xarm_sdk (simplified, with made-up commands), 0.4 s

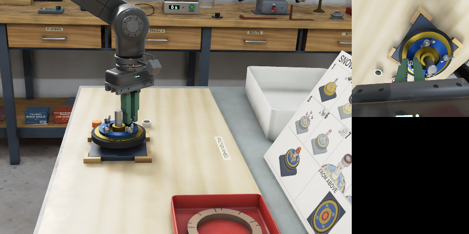R 556 26 82, 0 0 -100, -74 -68 0, 11. Base. Camera 581 -1016 500, 7 93 -37, 100 -7 4
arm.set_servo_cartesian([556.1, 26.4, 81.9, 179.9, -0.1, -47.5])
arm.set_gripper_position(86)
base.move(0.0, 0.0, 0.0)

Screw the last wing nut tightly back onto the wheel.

arm.set_servo_cartesian([554.8, 27.2, 81.1, 179.8, -0.2, -96.1])
arm.set_gripper_position(0)
base.move(-0.1, 0.2, 0.0)
